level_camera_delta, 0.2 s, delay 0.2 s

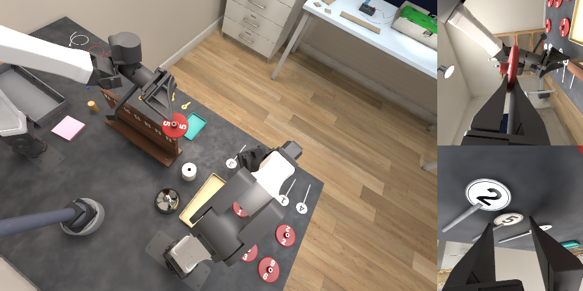R 220 681 237, -20 85 48, -91 2 -41, 53. L -62 459 296, 81 5 -59, 13 95 27, 8. Camera 695, 14 89 44, 99 -15 0

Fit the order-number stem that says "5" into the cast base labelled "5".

R499500500500500501476 L500500500500500500492
